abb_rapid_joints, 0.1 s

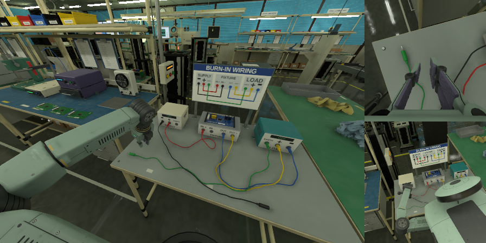R joints -91 104 82 118 95 86 -91, 650 276 68, 24 28 -93, 88 -47 9, 22. Torso joints 573. Base. Camera 243 13 519, 80 12 -58, 15 -99 0
MoveAbsJ [-90.6,104.0,81.8,117.6,94.8,85.8,-91.3], vmax, fine, tool0;
g_MoveTo 22.1;
Set_torso [572.8];
Set_base [0.0,0.0,0.0];

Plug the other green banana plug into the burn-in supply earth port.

MoveAbsJ [-93.3,103.8,82.3,120.7,94.9,86.9,-100.9], vmax, fine, tool0;
